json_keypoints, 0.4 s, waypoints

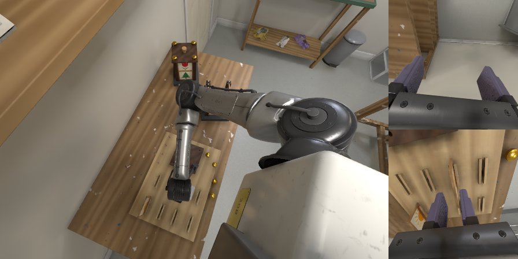R 232 -30 131, 0 0 -100, -99 -13 0, 24. L 280 518 287, 0 0 -100, 0 100 0, 94. Base. Head -62 68. Camera 186 -50 861, 17 -33 -93, -89 -46 0
{"right": {"points": [231.4, -30.0, 250.6, 254.0, -27.2, 130.7, 210.1, -33.2, 130.5]}, "left": {"points": [279.5, 518.1, 407.4, 279.5, 575.1, 287.3, 279.5, 461.1, 287.4]}, "base": [0.0, 0.0, 0.000], "head": [-1.088, 1.195]}

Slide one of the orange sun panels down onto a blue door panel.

{"right": {"points": [230.0, -29.8, 210.8, 252.4, -27.0, 90.8, 208.4, -33.0, 90.7]}, "left": {"points": [279.0, 518.4, 407.3, 279.0, 575.4, 287.3, 279.0, 461.4, 287.3]}, "base": [0.0, -0.1, 0.000]}
